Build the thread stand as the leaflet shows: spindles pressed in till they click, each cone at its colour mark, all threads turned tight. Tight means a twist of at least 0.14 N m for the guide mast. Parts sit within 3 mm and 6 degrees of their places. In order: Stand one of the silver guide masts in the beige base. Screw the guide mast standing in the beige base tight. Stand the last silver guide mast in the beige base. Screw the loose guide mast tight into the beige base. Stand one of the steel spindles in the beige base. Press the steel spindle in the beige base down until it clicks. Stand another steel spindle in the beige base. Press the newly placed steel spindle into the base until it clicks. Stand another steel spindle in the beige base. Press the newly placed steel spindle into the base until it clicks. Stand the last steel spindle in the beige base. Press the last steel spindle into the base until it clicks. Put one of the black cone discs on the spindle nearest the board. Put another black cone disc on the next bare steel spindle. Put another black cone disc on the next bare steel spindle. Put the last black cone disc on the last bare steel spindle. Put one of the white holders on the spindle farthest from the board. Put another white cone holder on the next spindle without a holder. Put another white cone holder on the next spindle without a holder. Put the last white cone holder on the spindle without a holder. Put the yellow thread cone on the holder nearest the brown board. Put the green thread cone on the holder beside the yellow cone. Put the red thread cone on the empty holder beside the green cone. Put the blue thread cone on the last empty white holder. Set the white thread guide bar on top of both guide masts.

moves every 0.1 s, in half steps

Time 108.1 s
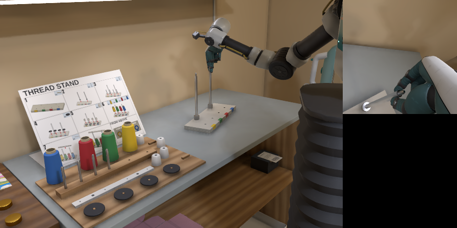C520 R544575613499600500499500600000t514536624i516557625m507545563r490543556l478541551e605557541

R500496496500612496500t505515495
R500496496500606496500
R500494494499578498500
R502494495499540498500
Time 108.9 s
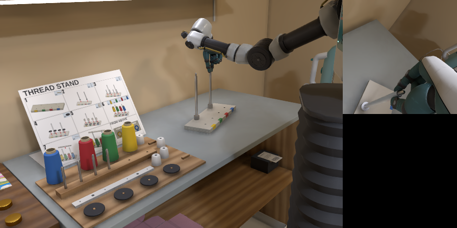C520 R544575613500600500559500581000t515536624i516557625m507545563r490543556l478541551e584546535

R500504496500494500500t501503499i500497499
R500504496500492500500t500499500i500501500
R501504497500486500500t500496500i500503500
R501502497500458500500t500494500i500505500m500500501
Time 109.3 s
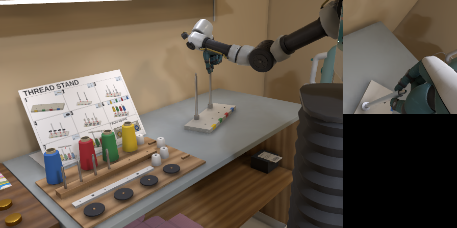C520 R544576613500600500552500585004t514533625i516560626m507545563r490543556l478541551e585548535

R501498497500426500500t500494500i499506500m500500502r500498504l501498503
R503496497500402500500t501497500i499504500m500499507r500499503l501498506
R504494499500392500500i499501500m500499505r500498507l500499504
R504494499500386500500m500498505l500500502
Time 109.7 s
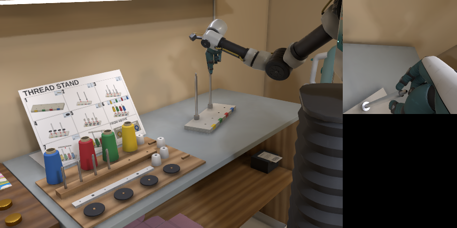C520 R544576613501600500489500599010t515529624i515565626m507543569r490541562l478540556e602557539

R501496497498384501500m500499504r500499505l500500502
R499496496498386501500r500500502
R499496496499388503500r500500502
R499494498499394503500m499501502l501500502
